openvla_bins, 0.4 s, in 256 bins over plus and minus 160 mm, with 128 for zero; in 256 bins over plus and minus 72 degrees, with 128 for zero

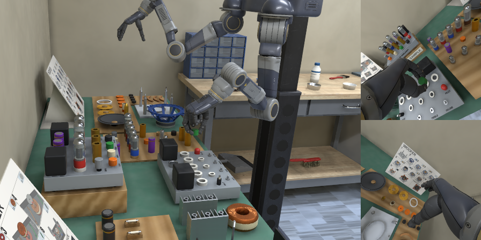R -244 -410 1823, -6 94 33, -97 3 -25, 96, tips 15 -12 123, 21 106 124, 4 106 125, -13 107 122, -28 104 102. L 51 37 1279, -7 94 33, 98 0 19, 15, tips 16 -29 124, 23 -60 126, 6 -59 125, -10 -42 56, -22 -42 51. Base. Camera 595, 6 -94 -33

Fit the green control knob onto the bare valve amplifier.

128 128 128 128 128 128 255 128 128 128 128 128 128 128 128 128 128 128 128 128 128 128 170 152 115 128 124 126 3 128 128 128 128 128 128 128 128 128 128 128 128 128 128 128 128 128 128
